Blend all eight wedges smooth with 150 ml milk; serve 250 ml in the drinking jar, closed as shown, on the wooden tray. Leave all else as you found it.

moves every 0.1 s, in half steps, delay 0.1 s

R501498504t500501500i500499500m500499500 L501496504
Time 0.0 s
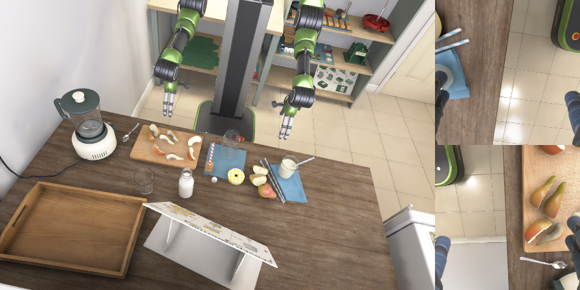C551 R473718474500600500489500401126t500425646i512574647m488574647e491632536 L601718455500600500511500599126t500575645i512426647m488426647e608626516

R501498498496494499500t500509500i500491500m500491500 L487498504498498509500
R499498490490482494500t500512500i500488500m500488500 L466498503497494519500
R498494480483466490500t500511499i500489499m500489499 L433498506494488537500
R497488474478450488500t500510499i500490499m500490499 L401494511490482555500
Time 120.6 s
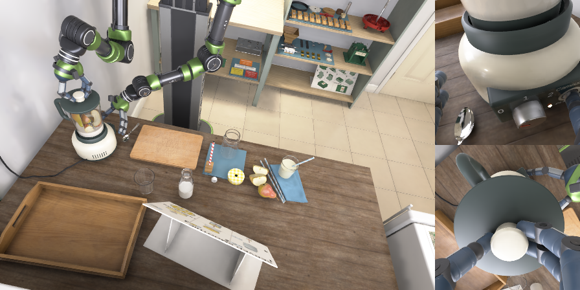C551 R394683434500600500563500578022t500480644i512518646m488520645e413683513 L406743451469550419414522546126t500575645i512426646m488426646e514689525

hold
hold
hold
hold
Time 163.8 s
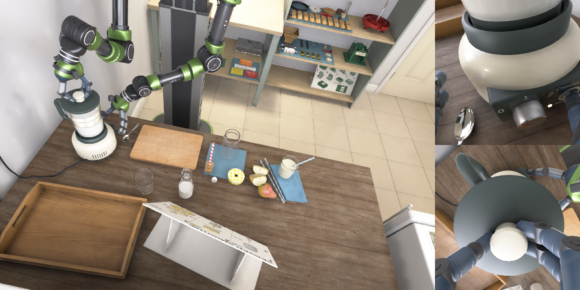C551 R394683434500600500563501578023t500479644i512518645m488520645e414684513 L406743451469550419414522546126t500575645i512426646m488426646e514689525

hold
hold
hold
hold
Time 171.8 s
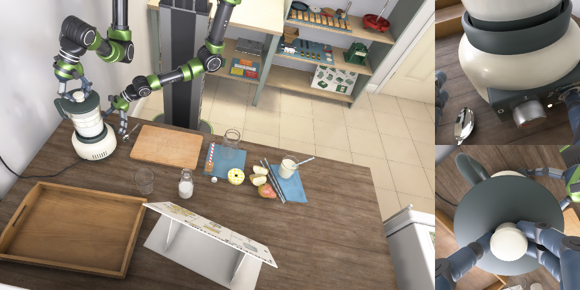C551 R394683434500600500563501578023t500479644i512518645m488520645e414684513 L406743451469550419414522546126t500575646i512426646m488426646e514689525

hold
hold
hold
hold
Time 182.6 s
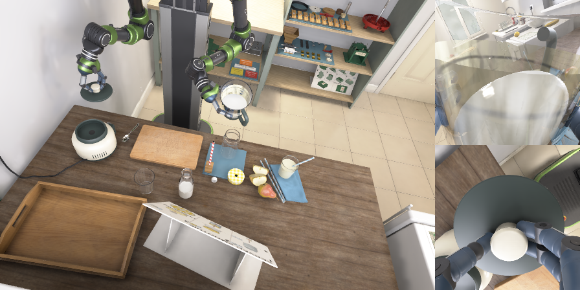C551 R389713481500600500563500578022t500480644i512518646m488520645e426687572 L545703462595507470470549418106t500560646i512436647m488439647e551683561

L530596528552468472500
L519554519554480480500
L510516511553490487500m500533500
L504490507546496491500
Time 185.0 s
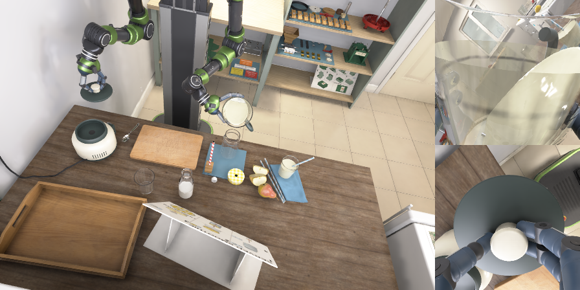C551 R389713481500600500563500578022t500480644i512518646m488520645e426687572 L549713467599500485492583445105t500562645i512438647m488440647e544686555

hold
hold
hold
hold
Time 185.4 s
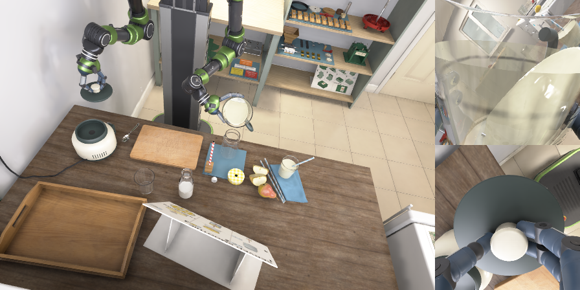C551 R389713481500600500563500578022t500480644i512518646m488520645e426687572 L549713467599500485492583445105t500562645i512438647m488440647e544686555

hold
hold
hold
hold
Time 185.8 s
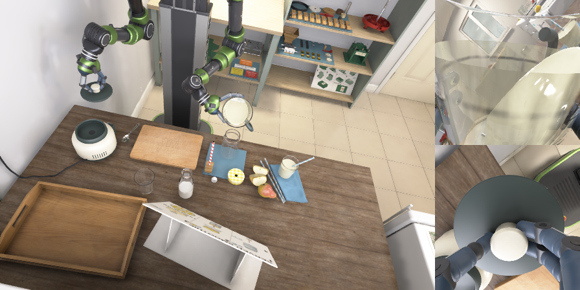C551 R389713481500600500563500578022t500480644i512518646m488520645e426687572 L549713467599500485492583445105t500562645i512438647m488440647e544686555

hold
hold
hold
hold
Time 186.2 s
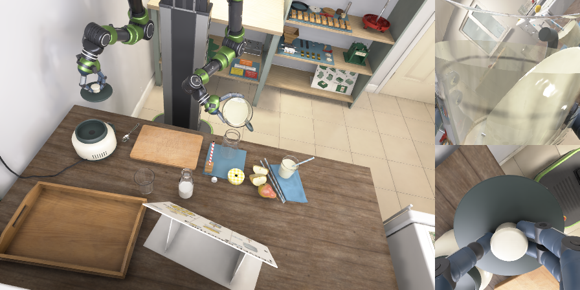C551 R389713481500600500563500578022t500480644i512518646m488520645e426687572 L549713467599500485492583445105t500562645i512438647m488440647e544686555

hold
hold
hold
hold
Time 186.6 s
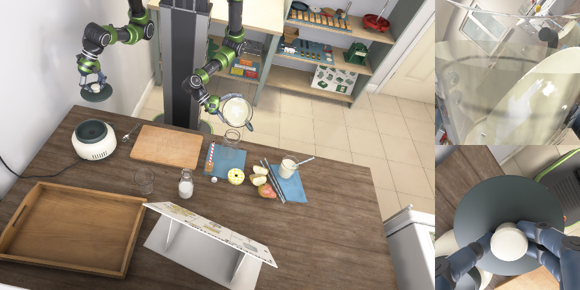C551 R389713481500600500563500578022t500480644i512518646m488520645e426687572 L549713467599500485492583445105t500562645i512438647m488440647e544686555

hold
hold
R506480492503496495500
R513460481503490491500
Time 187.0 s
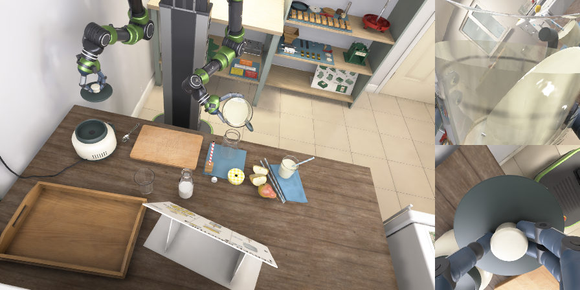C551 R389713481500600500563500578022t500480644i512518646m488520645e426687572 L549713467599500485492583445105t500562645i512438647m488440647e544686555

R521436468506486485500
R525422462509482482500
R528414457510480480500
R530412456510478478500
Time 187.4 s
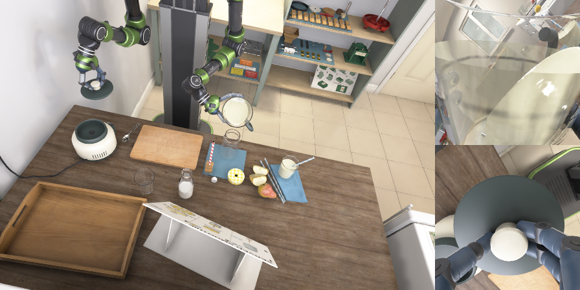C551 R393702475508600504556492583022t500480644i512518646m488520645e421690558 L549713467599500485492583445105t500562645i512438647m488440647e544686555

R525422462508482480500
R522436472508484485500
R513458483505490490500
hold
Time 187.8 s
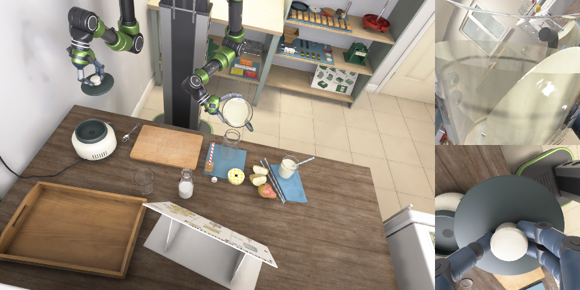C551 R397692470516598510547484587022t500480644i512518646m488520645e416690542 L549713467599500485492583445105t500562645i512438647m488440647e544686555

hold
hold
hold
hold
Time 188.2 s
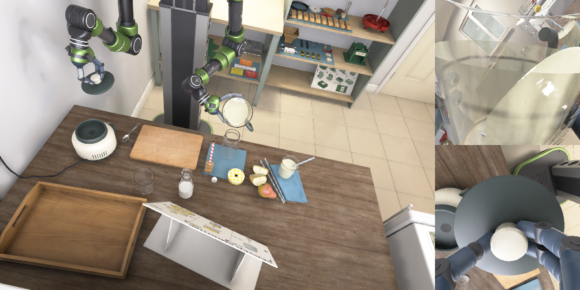C551 R397691470517598510546483587022t500480644i512518646m488520645e416690541 L549713467599500485492583445105t500562645i512438647m488440647e544686555

L500490500510500499500
L500484500520500498500
L499480498528500495500
L499478498530500494500
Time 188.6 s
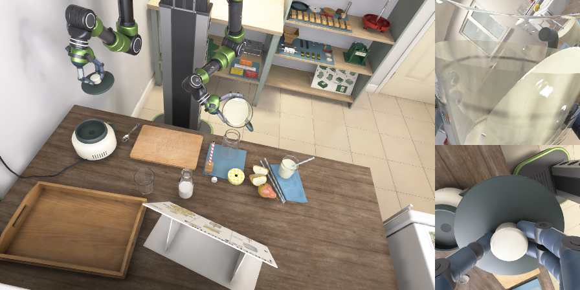C551 R397691470517598510546483587022t500480644i512518646m488520645e416690541 L549712466599500485492587452105t500562645i512438647m488440647e543686555

L499480498528500495500
L499482498524500496500
L499486498518500498500
L497488499514500498500
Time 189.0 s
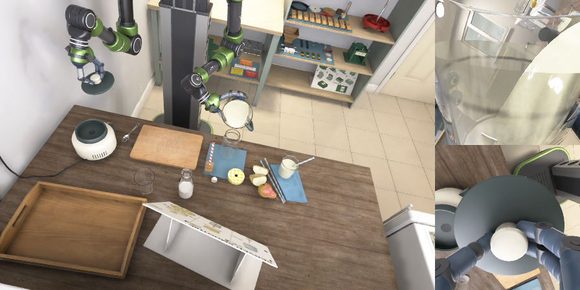C551 R397691470517598510546483587022t500480644i512518646m488520645e416690541 L549710466599500485494593464105t500562645i512438647m488441647e542687553

L498490501510500499500
hold
L501492502504500499500
L501494502504500499500
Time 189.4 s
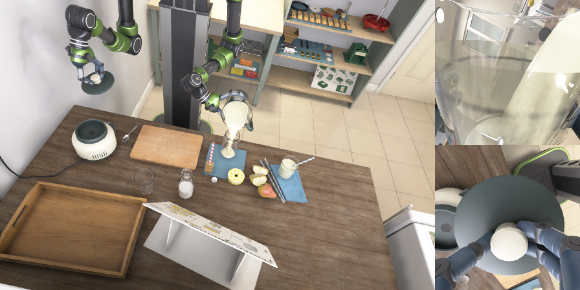C551 R397691470517598510546483587022t500480644i512518646m488520645e416690541 L549709465599500484495595468105t500562645i512438647m488441647e541687553

hold
L500494500504500499500
hold
hold
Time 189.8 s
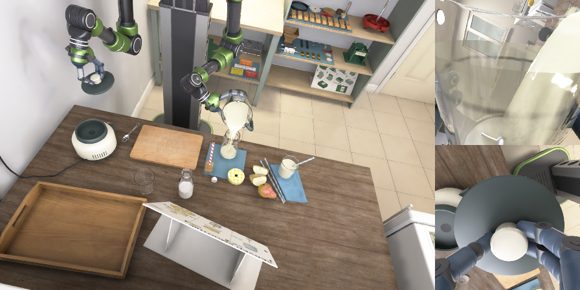C551 R397691470517598510546483587022t500480644i512518646m488520645e416690541 L549708465599500485495595469105t500562645i512438647m488441647e541687552

L499494503504500501500
hold
L499494503
L501494502504500499500
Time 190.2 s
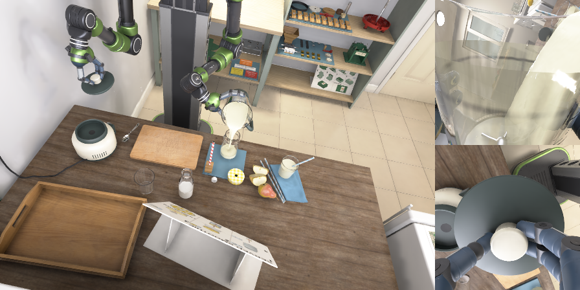C551 R397691470517598510546483587022t500480644i512518646m488520645e416690541 L549708465599500484495596471105t500562645i512438647m488441647e541687552

hold
L500494500504500499500
hold
L498494501504500499500
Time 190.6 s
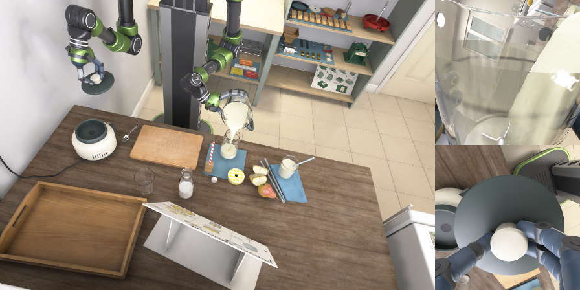C551 R397691470517598510546483587022t500480644i512518646m488520645e416690541 L549708465599500484496596472105t500562645i512438647m488441647e540687552

hold
L499494503504500499500
hold
Rt500531485i500475488 L500494500504500501500
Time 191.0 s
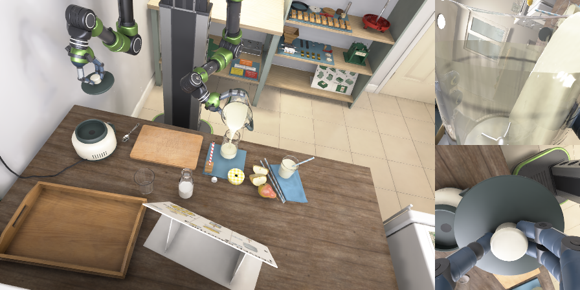C551 R397691470517598510546483587022t500480644i512518646m488520645e416690541 L549707465599500484496596474105t500562645i512438647m488441647e540687552

hold
L500494500
L501494502504500499500
L501494502
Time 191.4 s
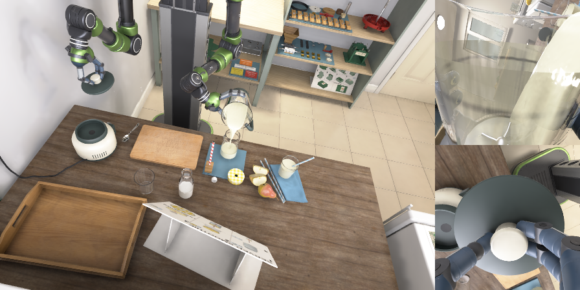C551 R397691470517598510546483587022t500479644i512518645m488520645e416690541 L549707465599500484496597475105t500562645i512438647m488441647e540687551

L501494502504500499500
L498494501504500499500
hold
L498494501504500499500
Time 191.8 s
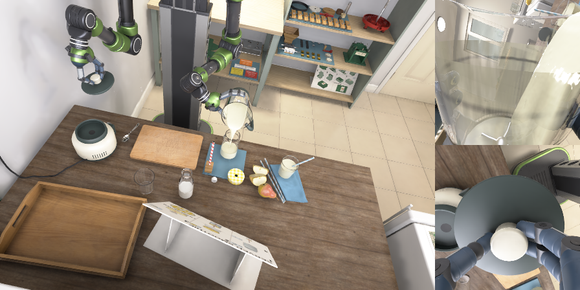C551 R397691470517598510546483587022t500479644i512518645m488520645e416690541 L549707465599500484496597477105t500562645i512438647m488441647e539688551

hold
L501494502504500499500
L501494502
L501494502504500501500
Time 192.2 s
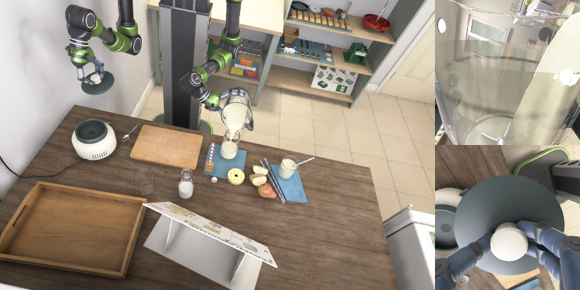C551 R397691470517598510546483587022t500479644i512518645m488520645e416690541 L549706464599500484497598479105t500562645i512438647m488441647e539688551

hold
hold
L501496502502500499500
hold
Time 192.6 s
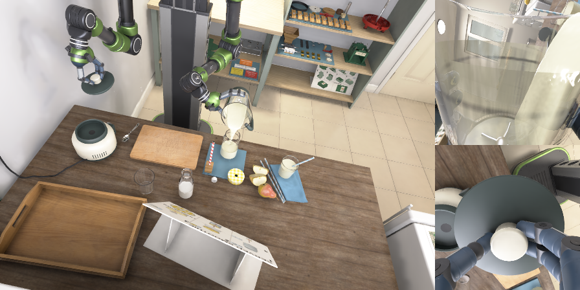C551 R397691470517598510546483587022t500479644i512518645m488520645e416690541 L549706464599501484496598480105t500562645i512438647m488441647e539688550

hold
hold
hold
hold
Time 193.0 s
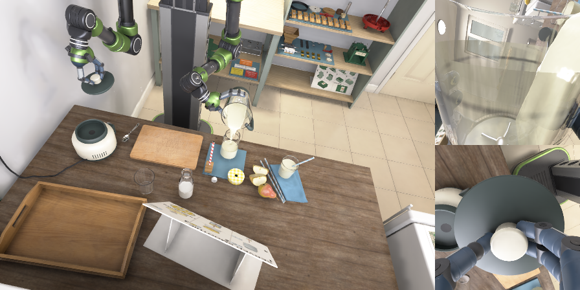C551 R397691470517598510546483587022t500479644i512518645m488520645e416690541 L549706464599500484497598480105t500562645i512438647m488441647e539688550

hold
hold
hold
hold
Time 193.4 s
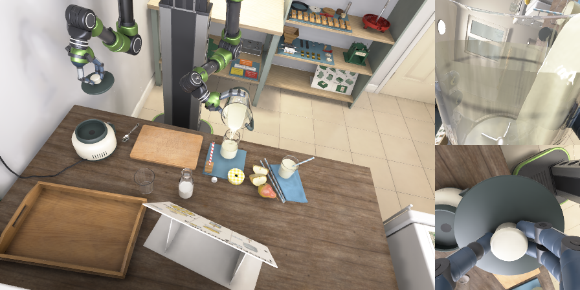C551 R397691470517598510546483587022t500479644i512518645m488520645e416690541 L549706464599500484497598480105t500562645i512438647m488440647e539688550

hold
hold
hold
hold
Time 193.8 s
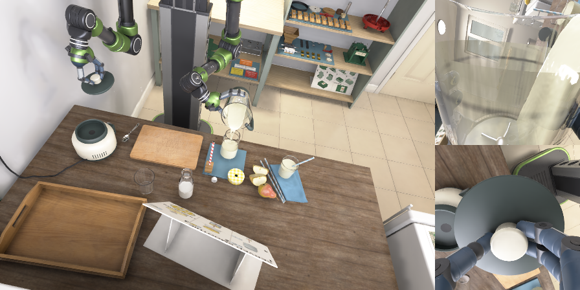C551 R397691470517598510546483587022t500479644i512518645m488520645e416690541 L549706464599500484497598480105t500562645i512438647m488440647e539688550

hold
hold
hold
hold
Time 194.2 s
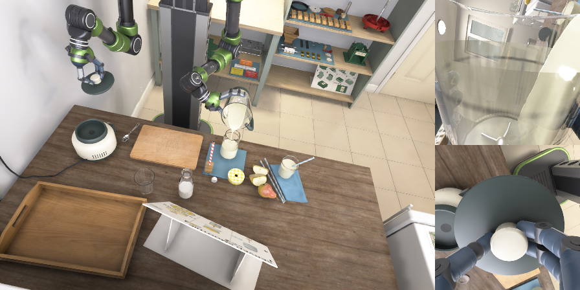C551 R397691470517598510546483587022t500479644i512518645m488520645e416690541 L549706464599500484497598480105t500562645i512438647m488440647e539688550

hold
hold
hold
hold
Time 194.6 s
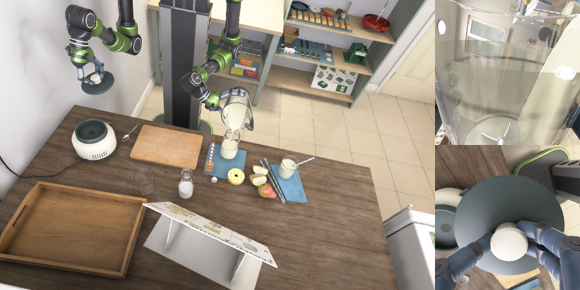C551 R397691470517598510546483587022t500479644i512518645m488520645e416690541 L549706464599500484497598480105t500562645i512438647m488440647e539688550

hold
hold
hold
hold
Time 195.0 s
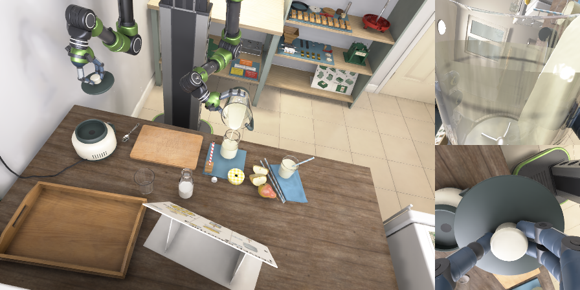C551 R397691470517598510546483587022t500479644i512518645m488520645e416690541 L549706464599500484497598480105t500562645i512438647m488440647e539688550

hold
hold
hold
hold
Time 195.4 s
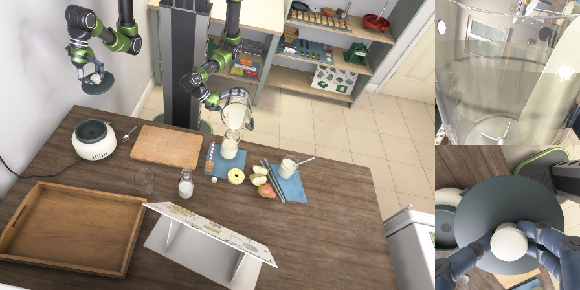C551 R397691470517598510546483587022t500479644i512518645m488520645e416690541 L549706464599500484497598480105t500562645i512438647m488440647e539688550

hold
L500506506490500501500
L501514510478500503500
L502522512466500505500
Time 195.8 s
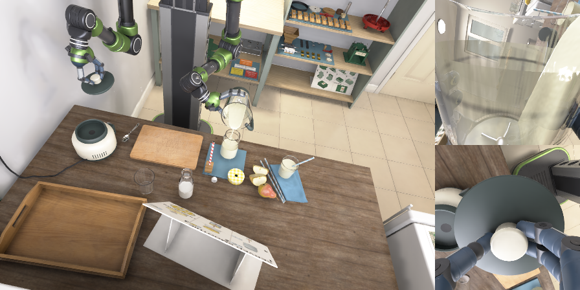C551 R397691470517598510546483587022t500479644i512518645m488520645e416690541 L549707465599500484496597476105t500562645i512438647m488440647e540688551

L502524512460500507500
L502524512460500507500
L501520510466500505500
L500514506472500505500
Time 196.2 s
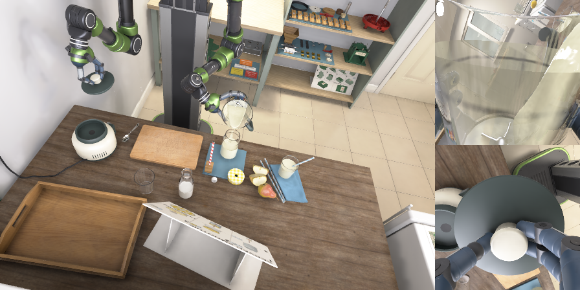C551 R397691470517598510546483587022t500479644i512518645m488520645e416690541 L549711466599500485494591458105t500562645i512438647m488440647e542687554

L499510504480500504500
hold
hold
hold
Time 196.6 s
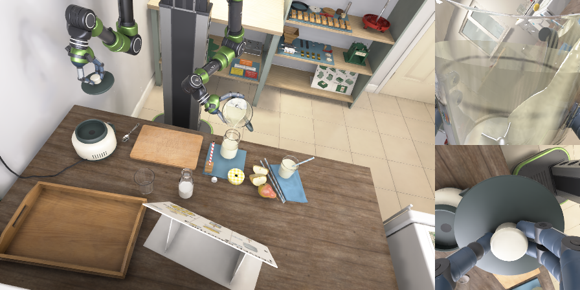C551 R397691470517598510546483587022t500479644i512518645m488520645e416690541 L549713466599501485492585448105t500562645i512438647m488440647e544686555

hold
hold
hold
hold
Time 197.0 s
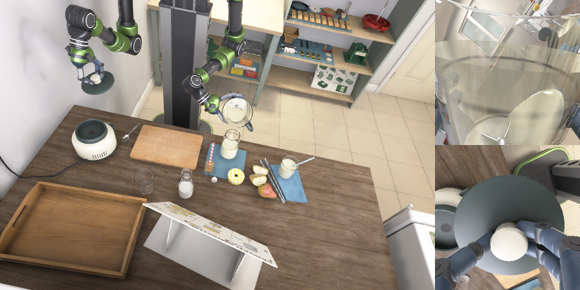C551 R397691470517598510546483587022t500479644i512518645m488520645e416690541 L549713467599501485491585448105t500562645i512438647m488440647e544686555

hold
hold
hold
L501504502488500502500
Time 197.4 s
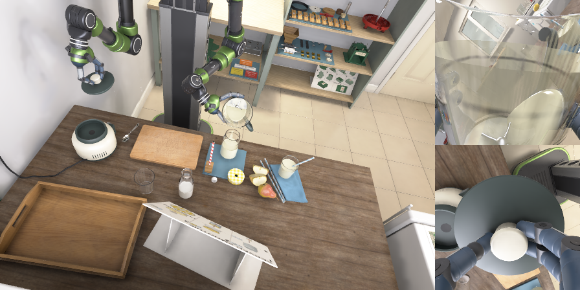C551 R397691470517598510546483587022t500479644i512518645m488520645e416690541 L549713467599501485491585448105t500562645i512438647m488440647e544686555

L501512502474500504500
L501518502460500505500
R499500504 L499516503450502508500
R495514510497504503500 L498490501444510514500
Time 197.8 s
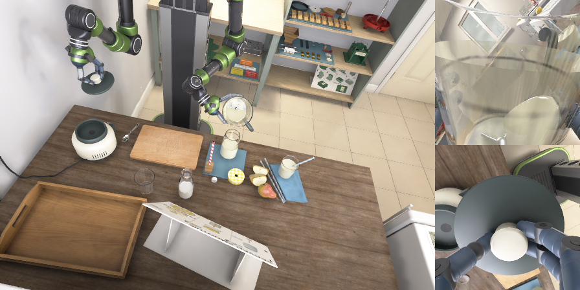C551 R397691470517598510546483587022t500479644i512518645m488520645e416690541 L549715466599500485490577437105t500562645i512438647m488440647e544686556

R489530518496508508500 L492454496442520521500
R484546528496512512500 L480416483446534528500
R480556536494514515500 L462390468452544533500
R478562537492514515500 L440380452459554535500
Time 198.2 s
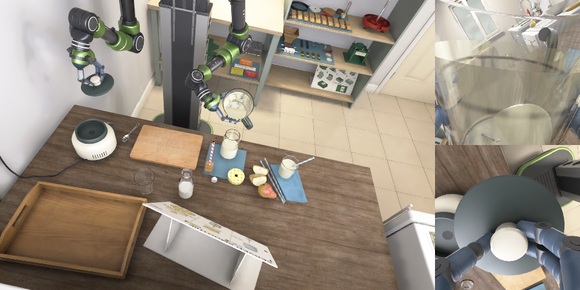C551 R395697473513599507551487585022t500479644i512518645m488520645e418691549 L547706464595507470471550418105t500561645i512438647m488440647e552682562

R476564537492514515500 L424382441465560535500
R476564535492516515500 L407390434471564533500
R478564535492516515500 L394398434474568530500
R479556532492514515500 L384406435475570525500
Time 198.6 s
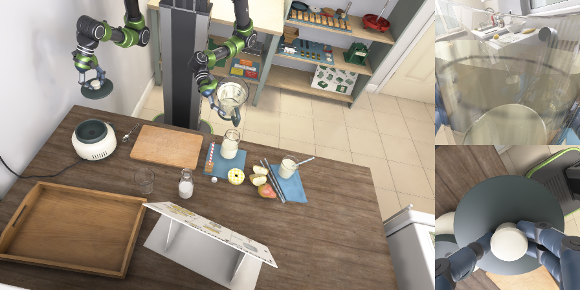C551 R391707478506600503559494581022t500479644i512518645m488520645e423689563 L533690453578516440438527427105t500561645i512438647m488440647e557679565

R484548528494510513500 L375412440476570523500
R490530520 L368418444477570518500
R494516513497504505500 L362424451476568516500t500457497i500535500m500535499
R497506505 L355434455477566512500
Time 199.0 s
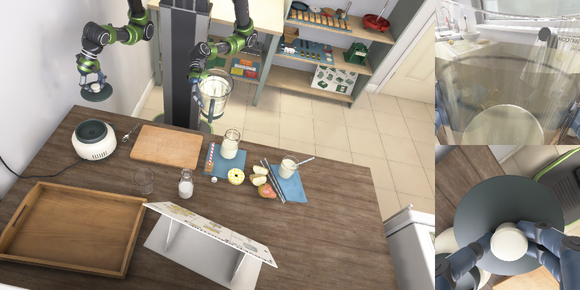C551 R389713481501600500562500578022t500479644i512518645m488520645e426687571 L513677443549514414413511452105t500561645i512437647m488440647e556679565

L350444461477564512500
L345456465480560509500
L343466472482558508500
L339476477485554507500
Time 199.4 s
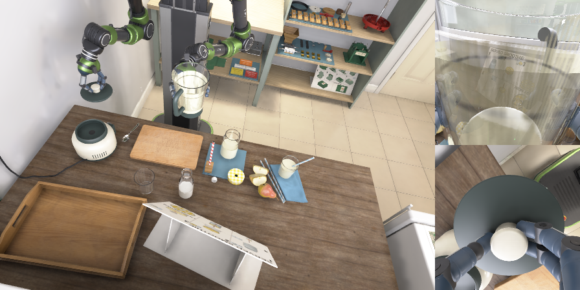C551 R389713481500600500563500578022t500479644i512518645m488520645e426687572 L489670437518506402402503482105t500560645i512437646m488439646e551683559

L336486482489552506500
L333496485492552502500
L332506488496552501500
L332512490498552501500
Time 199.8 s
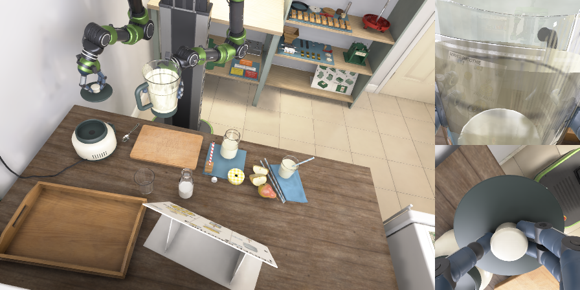C551 R389713481500600500563500578022t500479644i512518645m488520645e426687572 L467669434495501400400501505105t500560645i512437646m488439646e546686551

L334518494500554500500
L334526496500556500500
L337534497502558499500
L339540498502560499500
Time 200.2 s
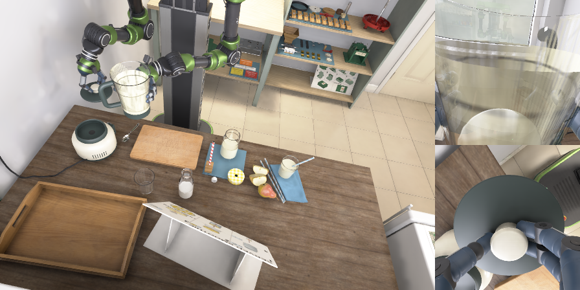C551 R389713481500600500563500578022t500479644i512518645m488520645e426687572 L438674432464502407407501536105t500560645i512437646m488439646e534690538

L342548499500562500500
L346558500500564500500
L351566503499566503500
L361576506499566504500
